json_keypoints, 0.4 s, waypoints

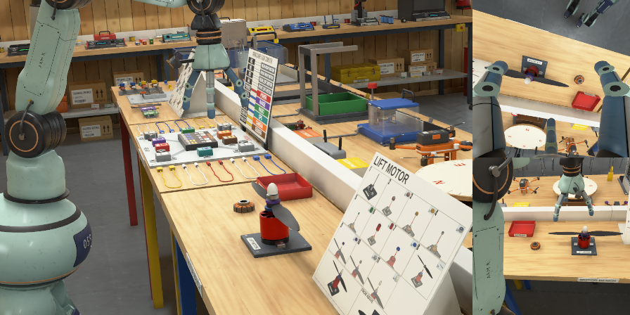R 448 -99 337, 0 0 -100, 0 100 0, 142, tips 0 -82 147, 71 41 147, -71 41 147. Base. Camera 603 -1868 662, -6 97 -25, 100 5 -6
{"arm": {"points": [447.7, -99.1, 456.7, 447.8, -180.1, 336.7, 447.8, -18.0, 336.7], "thumb": [0.0, -81.8, 146.7], "index": [70.7, 40.8, 146.7], "middle": [-70.7, 40.8, 146.7]}, "base": [0.0, 0.0, 0.000]}

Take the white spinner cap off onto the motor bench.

{"arm": {"points": [486.5, -110.2, 421.4, 470.9, -176.3, 301.3, 500.5, -43.4, 301.4], "thumb": [0.0, -65.8, 146.2], "index": [54.1, 31.3, 146.4], "middle": [-54.1, 31.3, 146.4]}, "base": [0.3, 0.3, 0.000]}
